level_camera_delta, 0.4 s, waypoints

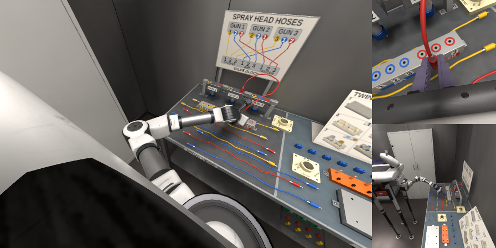R 310 494 492, 61 60 52, 66 -3 -75, 13. Base. Camera 601, 0 75 67, 100 0 0

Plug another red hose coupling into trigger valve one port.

R508510546510506491487 B500500500
